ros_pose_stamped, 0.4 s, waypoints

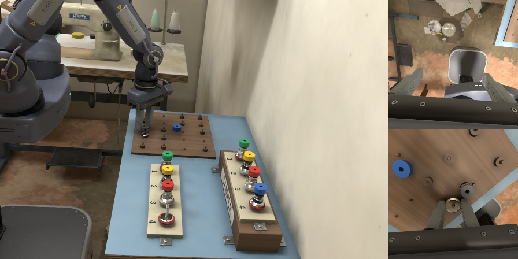R 434 -150 876, 0 0 -100, -66 -75 0, 29. L 356 207 1123, 0 0 -100, 0 -100 0, 110. Base. Camera 430 -1270 1451, 13 88 -46, 99 -9 11
right_pose: {position: {x: 0.4341, y: -0.1496, z: 0.8762}, orientation: {x: 0.936, y: -0.353, z: 0.001, w: 0.001}}
right_gripper: {position: 0.0288}
left_pose: {position: {x: 0.3559, y: 0.2068, z: 1.1234}, orientation: {x: -1.000, y: 0.000, z: 0.001, w: 0.000}}
left_gripper: {position: 0.1100}
base: {forward: 0.0000, left: 0.0000, turn_left: 0.000}

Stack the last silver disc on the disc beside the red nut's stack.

right_pose: {position: {x: 0.4352, y: -0.1523, z: 0.9051}, orientation: {x: 0.936, y: -0.351, z: 0.000, w: 0.001}}
right_gripper: {position: 0.0208}
left_pose: {position: {x: 0.3558, y: 0.2070, z: 1.1234}, orientation: {x: -1.000, y: 0.000, z: 0.001, w: 0.000}}
